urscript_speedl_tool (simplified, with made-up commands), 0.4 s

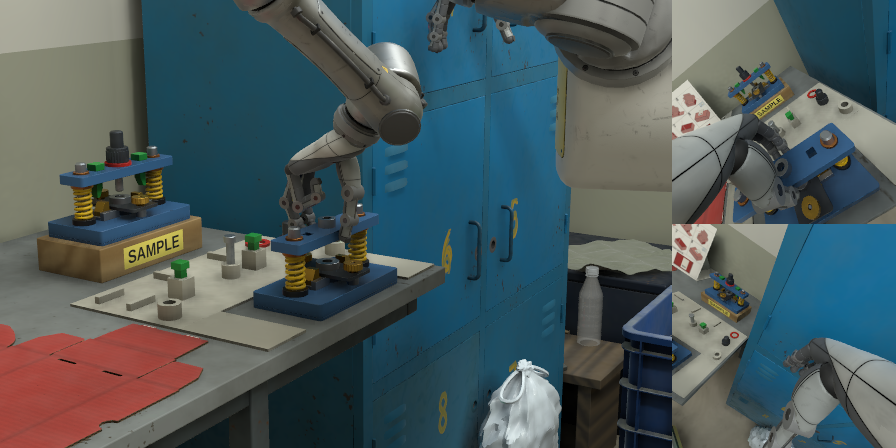R 209 154 1771, 7 99 -14, -84 14 52, 104, tips 9 -10 133, 25 112 135, 7 113 135, -11 113 131. L -17 376 1457, 3 100 0, 84 -2 -54, 43, tips 14 -20 134, 26 -79 136, 7 -80 136, -11 -47 60. Camera 466, 0 25 97, 100 1 0

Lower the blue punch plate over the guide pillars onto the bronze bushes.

right: speedl(in_tool([0.000, 0.000, 0.000, 0.00, 0.00, 0.00]), a=5)
right: rq_move(0)
right: set_thumb([0.000, 0.000, 0.000])
right: set_index([0.000, 0.000, 0.000])
right: set_middle([0.000, 0.000, 0.000])
right: set_ring([0.000, 0.000, 0.000])
left: speedl(in_tool([0.001, -0.001, -0.012, 0.02, -0.01, 0.00]), a=5)
left: rq_move(141)
left: set_thumb([-0.001, 0.027, 0.000])
left: set_index([0.002, -0.016, 0.003])
left: set_middle([0.000, -0.016, 0.003])
left: set_ring([0.000, 0.000, 0.000])
